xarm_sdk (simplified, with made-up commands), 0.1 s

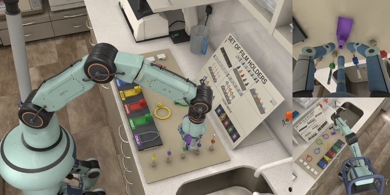R 505 -248 66, -4 4 -100, 62 -78 -6, 32, tips 0 -24 147, 20 12 147, -21 12 146. Base. Camera 145 -868 1086, 19 65 -74, 96 -29 -1
arm.set_servo_cartesian([504.7, -247.6, 65.7, -176.8, 0.7, 38.5])
arm.set_gripper_position(189)
arm.move_thumb(0.0, -24.1, 146.5)
arm.move_index(20.4, 11.8, 146.5)
arm.move_middle(-20.7, 11.5, 146.3)
base.move(0.0, 0.0, 0.0)

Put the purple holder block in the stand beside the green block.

arm.set_servo_cartesian([504.2, -246.8, 58.7, -176.8, 0.7, 38.4])
arm.set_gripper_position(168)
arm.move_thumb(0.0, -21.1, 146.5)
arm.move_index(17.4, 9.8, 146.5)
arm.move_middle(-17.7, 10.5, 146.3)
base.move(-0.1, 0.1, 0.0)
